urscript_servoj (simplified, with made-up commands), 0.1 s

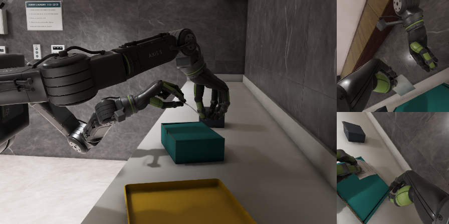R joints 97 24 -81 65 83 -66 18, 652 -91 134, -1 7 -100, 91 42 2, 7, tips 15 35 124, 21 58 126, 4 58 126, -12 58 122, -28 60 110. L joints 40 6 -51 106 -55 -66 62, 589 18 155, 93 10 -34, -34 -4 -94, 0, tips 15 -41 123, 23 -52 125, 6 -52 125, -10 -43 55, -22 -42 51. Torso joints 287. Base. Camera 472 -983 319, 8 98 -19, 100 -8 1
right: servoj([1.6920, 0.4263, -1.4072, 1.1291, 1.4494, -1.1516, 0.3191])
right: rq_move(235)
right: set_thumb([0.015, 0.035, 0.124])
right: set_index([0.021, 0.058, 0.126])
right: set_middle([0.004, 0.058, 0.126])
right: set_ring([-0.012, 0.058, 0.122])
right: set_little([-0.028, 0.060, 0.110])
left: servoj([0.6937, 0.1081, -0.8926, 1.8456, -0.9680, -1.1604, 1.0829])
left: rq_move(255)
left: set_thumb([0.015, -0.041, 0.123])
left: set_index([0.023, -0.052, 0.125])
left: set_middle([0.006, -0.052, 0.125])
left: set_ring([-0.010, -0.043, 0.055])
left: set_little([-0.022, -0.042, 0.051])
set_torso([0.287])
set_base([0.000, 0.000, 0.0000])

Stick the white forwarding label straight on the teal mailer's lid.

right: rq_move(236)
right: set_thumb([0.015, 0.036, 0.124])
right: set_little([-0.028, 0.061, 0.109])
left: servoj([0.6967, 0.0560, -0.9111, 1.8136, -1.0026, -1.1794, 1.0795])
left: set_thumb([0.016, -0.052, 0.120])
left: set_index([0.022, -0.045, 0.123])
left: set_middle([0.005, -0.046, 0.122])
left: set_ring([-0.010, -0.044, 0.055])
set_base([0.000, 0.000, -0.0001])
